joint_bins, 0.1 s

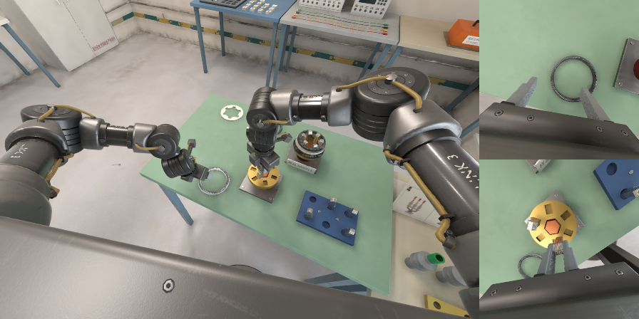R joints 88 -6 -112 78 -72 -3 38, 510 5 161, 7 -7 -99, -68 -74 0, 15. L joints 67 41 -101 113 -58 -48 -41, 485 249 95, 42 -1 -91, -18 -98 -7, 84. Torso joints 922. Base. Camera 122 15 757, 56 11 -82, 19 -98 0

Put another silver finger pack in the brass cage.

125 126 126 123 129 127 127 1 128 128 128 128 128 128 128 194 128 128 128 128
